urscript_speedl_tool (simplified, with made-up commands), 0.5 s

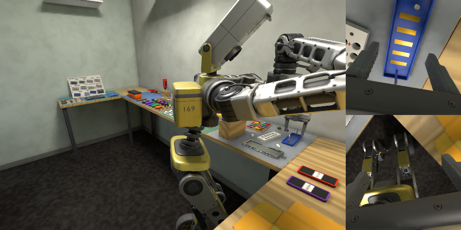R 368 188 580, 0 100 0, 6 0 -100, 110. L 686 440 894, 0 100 0, 63 0 -78, 72. Base. Camera 498, -1 33 94, 100 4 0

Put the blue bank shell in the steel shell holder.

right: speedl(in_tool([0.000, 0.000, 0.000, 0.00, 0.00, 0.00]), a=5)
right: rq_move(0)
left: speedl(in_tool([0.000, 0.001, 0.026, 0.00, 0.00, 0.00]), a=5)
left: rq_move(88)
set_base([0.000, 0.000, 0.000])
